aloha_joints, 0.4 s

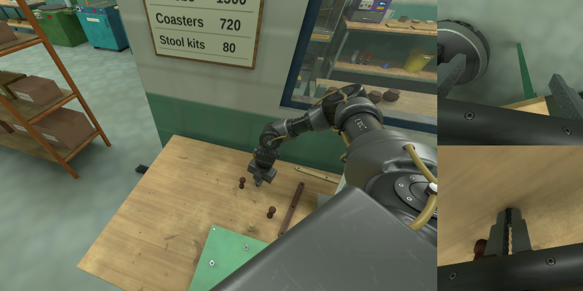R joints 73 55 -119 93 -47 -12 14, 422 -443 26, 0 0 -100, -93 -36 0, 6. L joints 94 74 -122 125 -66 -15 -125, 330 450 163, 0 0 -100, 99 13 0, 110. Torso joints 891. Base. Camera 118 -42 767, 59 -36 -72, -52 -85 0
[1.632, 1.289, -2.133, 2.189, -1.143, -0.270, -2.179, 1.00, 1.274, 0.962, -2.083, 1.620, -0.820, -0.205, 0.253, 0.06, 0.891, 0.000, 0.000, 0.000]

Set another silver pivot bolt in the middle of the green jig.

[1.632, 1.291, -2.133, 2.189, -1.142, -0.270, -2.181, 1.00, 1.330, 0.992, -2.059, 1.719, -0.901, -0.227, 0.342, 0.00, 0.891, 0.000, 0.000, 0.000]
